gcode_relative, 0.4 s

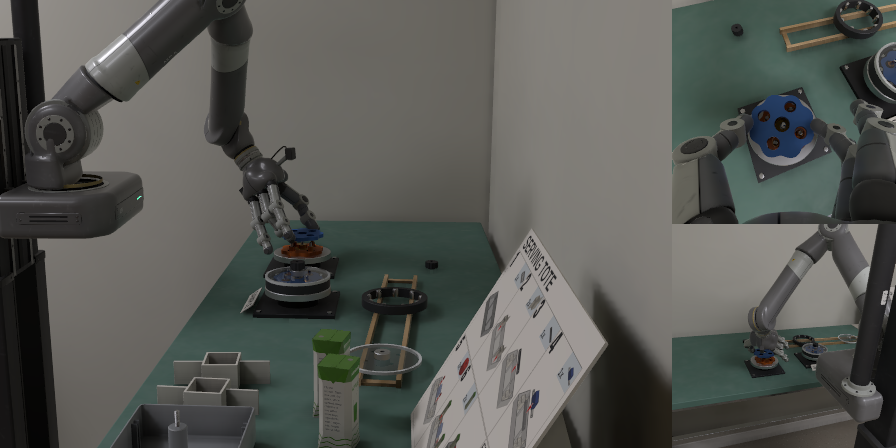R 473 239 90, 59 -26 -76, -41 -91 -1, 78, tips 0 -54 176, 30 95 177, 0 47 178, -30 98 175. Base. Camera 640 -1629 519, -5 97 -22, 100 5 0

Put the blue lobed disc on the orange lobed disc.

G91 G1 X0.1 Y0.0 Z-6.7 A0.0 B0.0 C0.0 S63.4
